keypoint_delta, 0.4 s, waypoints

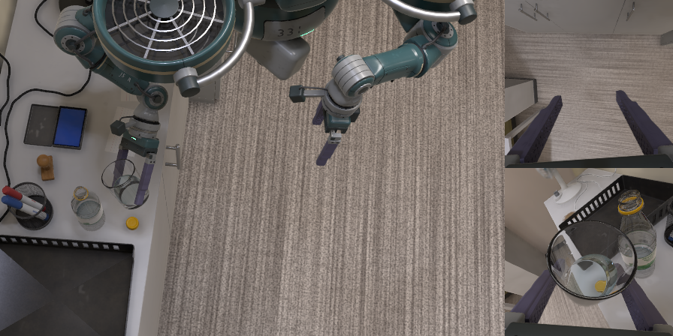R -176 1673 558, -24 54 -81, -70 48 53, 74. L 222 1404 585, -11 99 -12, -4 11 99, 80. Camera 1844, 6 94 35, 100 -6 0

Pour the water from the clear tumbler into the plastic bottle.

R475463452493460492530493475 L500500500500500500500500500
